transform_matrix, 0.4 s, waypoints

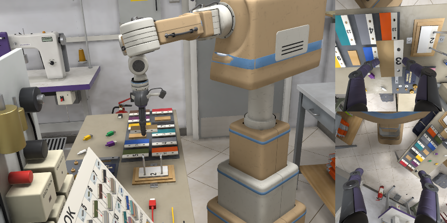R 283 31 528, 0 0 -100, 0 100 0, 126, tips 0 -74 146, 0 74 147. L 139 478 118, 1 0 -100, -82 58 -1, 50, tips 0 33 146, 0 -34 146. Base. Camera -804 1058 623, 75 -55 -38, -61 -79 -6
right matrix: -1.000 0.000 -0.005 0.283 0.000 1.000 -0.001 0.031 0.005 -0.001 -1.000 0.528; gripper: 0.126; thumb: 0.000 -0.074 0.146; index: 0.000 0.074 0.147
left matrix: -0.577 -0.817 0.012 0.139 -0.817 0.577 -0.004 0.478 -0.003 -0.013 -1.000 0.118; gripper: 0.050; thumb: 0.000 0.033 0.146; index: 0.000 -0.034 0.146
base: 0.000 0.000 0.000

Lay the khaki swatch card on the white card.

right matrix: -1.000 0.000 -0.004 0.283 0.000 1.000 -0.002 0.030 0.004 -0.002 -1.000 0.527
left matrix: -0.577 -0.817 0.006 0.016 -0.817 0.577 -0.001 0.532 -0.002 -0.006 -1.000 0.103; gripper: 0.035; thumb: 0.000 0.016 0.142; index: 0.000 -0.008 0.140
